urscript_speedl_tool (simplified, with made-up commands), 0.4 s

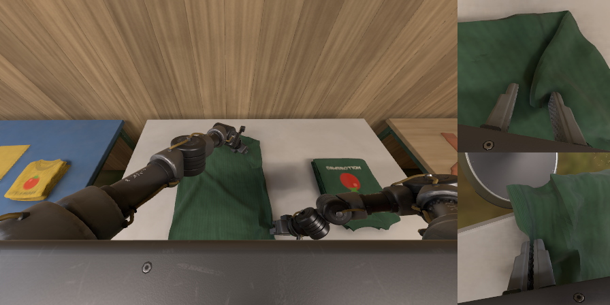R 191 728 96, -38 93 0, -93 -38 -1, 3. L 82 731 534, 36 87 34, 70 -1 -72, 40. Base. Head 0 55. Camera 751, 0 82 57, 100 0 0

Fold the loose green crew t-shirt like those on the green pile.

right: speedl(in_tool([0.000, 0.000, 0.000, 0.00, 0.00, 0.00]), a=5)
right: rq_move(255)
left: speedl(in_tool([0.000, -0.001, 0.002, 0.00, 0.00, 0.00]), a=5)
left: rq_move(163)
set_base([0.000, 0.000, 0.000])
set_head([0.00, 0.00])
